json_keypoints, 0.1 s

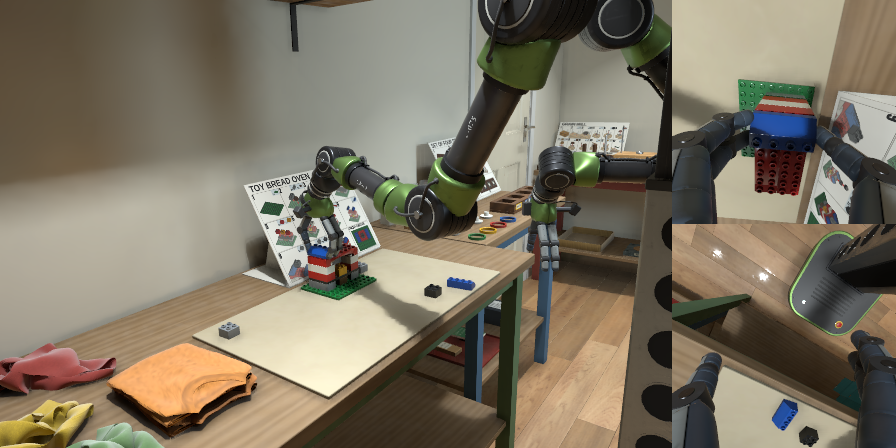R 202 -240 895, 0 0 -100, -60 80 0, 126, tips 0 -75 146, 12 75 147, -12 74 147. L 645 65 917, -2 -1 -100, 100 -1 -2, 57, tips 0 37 145, 12 -38 146, -12 -38 147. Base. Camera -192 996 1317, 62 -74 -26, -77 -63 -4
{"right": {"points": [201.8, -240.3, 1014.8, 245.4, -298.9, 894.8, 158.4, -181.5, 894.7], "thumb": [0.0, -74.7, 145.9], "index": [11.5, 74.5, 146.7], "middle": [-11.5, 74.0, 146.7]}, "left": {"points": [647.3, 65.8, 1037.2, 683.7, 64.7, 916.5, 606.3, 65.3, 917.9], "thumb": [0.0, 36.7, 144.7], "index": [11.5, -37.7, 146.3], "middle": [-11.5, -37.8, 146.6]}, "base": [0.0, 0.0, 0.000]}

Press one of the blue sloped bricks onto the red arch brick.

{"right": {"points": [202.1, -240.3, 1014.7, 245.7, -298.9, 894.7, 158.7, -181.6, 894.7], "thumb": [0.0, -74.6, 145.9], "index": [11.5, 74.2, 146.8], "middle": [-11.5, 74.6, 145.9]}, "left": {"points": [646.6, 65.5, 1022.5, 674.9, 64.5, 901.8, 612.3, 64.9, 903.3], "thumb": [0.0, 12.2, 138.9], "index": [11.5, -16.3, 142.5], "middle": [-11.5, -16.3, 142.7]}, "base": [-0.1, 0.0, 0.000]}
